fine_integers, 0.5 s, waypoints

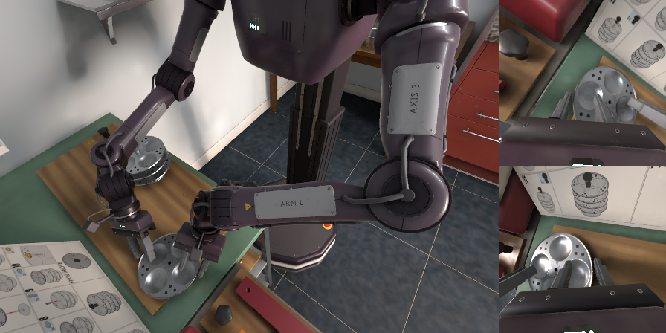R 615 -55 841, 31 46 -83, 44 -84 -31, 42. L 547 73 842, 56 -2 -83, 44 -84 31, 42. Base. Camera 537 346 1460, -41 -49 -77, -69 72 -9
61513,-5460,84135,-26145,-5253,-5716,4213,54702,7310,84214,27347,7851,8220,4217,0,0,0

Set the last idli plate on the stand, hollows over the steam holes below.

61087,-4810,83817,-26163,-5258,-5724,4213,55072,6557,83931,27335,7803,8250,4217,-1,-55,-6
